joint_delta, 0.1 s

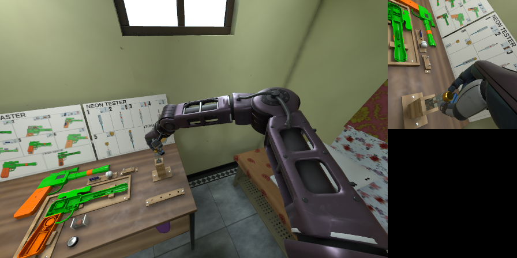R joints 107 18 -111 93 88 -42 28, 526 75 173, 0 -3 -100, 62 78 -2, 10, tips 13 23 104, 13 56 106, 5 37 62, -8 33 54, -18 33 49. Torso joints 605. Base. Camera 137 -16 560, 79 -13 -61, -16 -99 0

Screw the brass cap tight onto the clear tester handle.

R419509596394718435032501t500500500i500499500m500500500r500500501l500500501 B500500500
